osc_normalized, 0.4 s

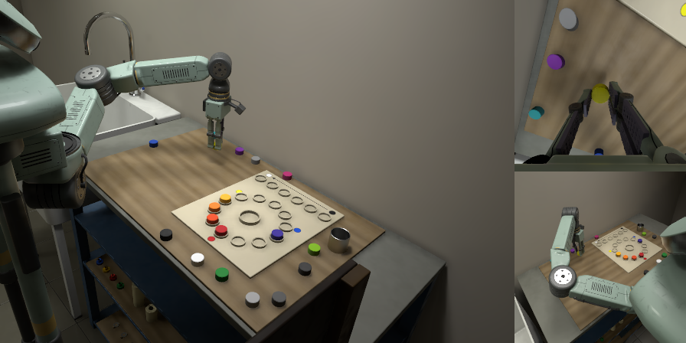R 741 36 86, 0 0 -100, -89 -45 -1, 28. Base. Camera -28 -850 678, 64 58 -51, 71 -70 9

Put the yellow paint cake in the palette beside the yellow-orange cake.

[-0.228, -0.559, 0.002, -0.003, 0.004, 0.193, 0.66, 0.000, 0.000, 0.000]
